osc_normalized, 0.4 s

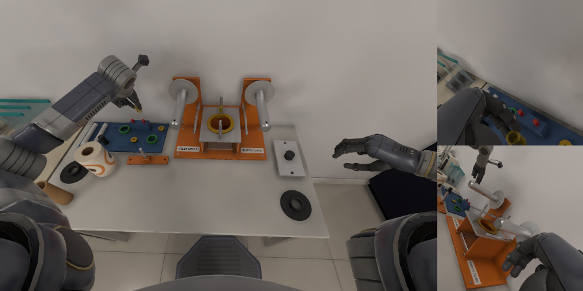R 348 -362 261, 31 35 -88, 59 66 47, 30, tips 14 25 124, 23 70 125, 6 69 126, -10 40 66, -22 39 60. L 617 329 231, 18 -11 -98, -53 -85 0, 12, tips 15 -32 125, 24 -58 126, 6 -59 125, -10 -41 57, -22 -41 51. Base. Head 0 54. Camera 106 0 671, 58 0 -81, 0 -100 0

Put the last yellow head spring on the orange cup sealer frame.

[0.000, 0.000, 0.000, 0.000, 0.000, 0.000, 0.38, 0.000, 0.000, 0.000, 0.000, 0.000, 0.000, 0.000, 0.000, 0.000, 0.000, 0.000, 0.000, 0.000, 0.000, 0.000, -0.105, -0.368, 0.447, 0.000, -0.011, -0.437, 1.00, 0.000, 0.000, 0.000, 0.000, 0.000, 0.000, 0.000, 0.000, 0.000, 0.000, 0.000, 0.000, 0.000, 0.000, 0.000, 0.000, 0.000, 0.000, 0.000, 0.000]
